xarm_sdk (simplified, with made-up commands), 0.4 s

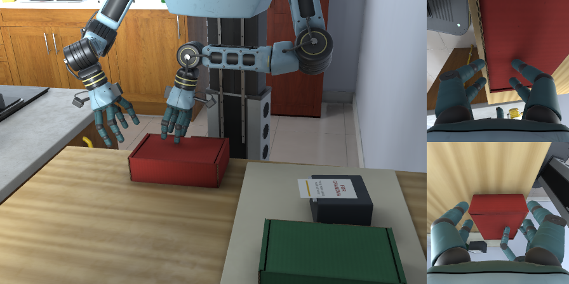R 445 -94 110, -9 36 -93, -97 -24 0, 95, tips 18 -56 131, 19 56 131, -19 56 131, -19 -55 131. L 358 12 83, 20 -20 -96, 96 24 14, 42, tips 19 30 132, 19 -29 131, -19 -29 131, -19 29 131. Base. Camera 1336 633 616, -80 -41 -44, -44 90 -3
right.set_servo_cartesian([445.2, -94.3, 110.2, 179.9, 22.1, -75.9])
right.set_gripper_position(726)
right.move_thumb(18.3, -55.6, 130.8)
right.move_index(18.6, 56.0, 131.0)
right.move_middle(-18.6, 55.7, 131.5)
right.move_ring(-18.6, -55.0, 131.4)
left.set_servo_cartesian([358.4, 11.8, 83.2, 171.4, 14.1, 102.2])
left.set_gripper_position(323)
left.move_thumb(18.6, 29.8, 131.6)
left.move_index(18.6, -28.9, 130.8)
left.move_middle(-18.6, -29.0, 131.3)
left.move_ring(-18.6, 29.2, 131.4)
base.move(0.0, 0.0, 0.0)

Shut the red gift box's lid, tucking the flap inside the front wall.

right.set_servo_cartesian([445.3, -94.3, 109.7, 179.8, 22.2, -76.3])
right.set_gripper_position(848)
right.move_thumb(18.2, -65.6, 130.8)
right.move_index(18.6, 66.0, 131.0)
right.move_middle(-18.6, 65.8, 131.4)
right.move_ring(-18.6, -66.3, 131.3)
left.set_servo_cartesian([358.7, 12.7, 90.6, 171.7, 14.1, 102.3])
left.set_gripper_position(412)
left.move_thumb(18.6, 35.8, 130.5)
left.move_index(18.6, -36.9, 130.8)
left.move_middle(-18.6, -37.0, 131.3)
left.move_ring(-18.6, 36.2, 131.3)
base.move(0.0, -0.1, 0.0)
